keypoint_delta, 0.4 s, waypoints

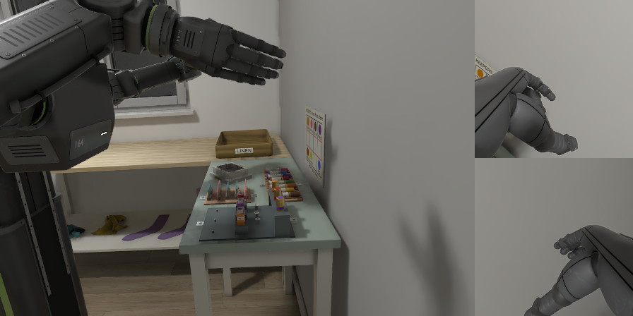R 27 -37 454, 74 20 64, 58 29 -76, 81, tips 13 -10 103, 18 89 104, 3 90 105, -11 90 102, -24 88 86. L 77 -29 797, 68 37 -63, -68 3 -73, 38, tips 13 -5 105, 13 -73 105, 5 -37 62, -8 -33 56, -18 -32 50. Base. Camera 398, -2 27 96, 100 6 0

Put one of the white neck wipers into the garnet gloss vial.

R500500500500500500500500500 L511520497460585547439576498t500484500i500512500m500500500r500500500l500500500 B500500500
